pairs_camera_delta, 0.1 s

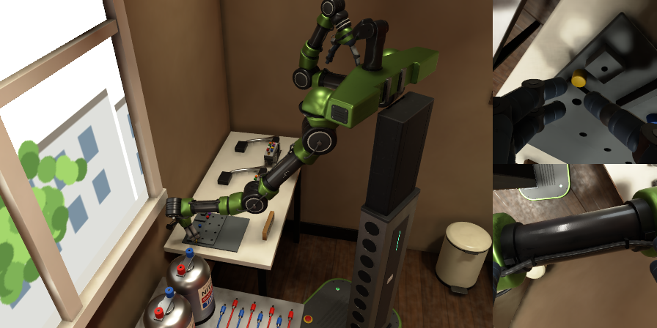R 407 -419 1789, 5 82 57, -71 -38 60, 126, tips 0 -75 146, 12 74 147, -12 74 147. L -231 324 1931, 39 77 51, -32 -40 86, 14, tips 0 16 146, 12 -15 147, -12 -15 146. Base. Camera 2261, -5 -82 -58

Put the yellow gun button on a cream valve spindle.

R: position x=+1 y=+0 z=+0 rotation rx=+0.0 ry=+0.0 rz=+0.1 | L: position x=+0 y=+3 z=+1 rotation rx=-0.1 ry=-0.3 rz=+0.1 grip=+1 thumb thumb_x=+0 thumb_y=+1 thumb_z=+0 index index_x=+0 index_y=+1 index_z=+0 middle middle_x=+0 middle_y=+0 middle_z=+0 | base forward=+0 left=+0 turn_left=+0.0
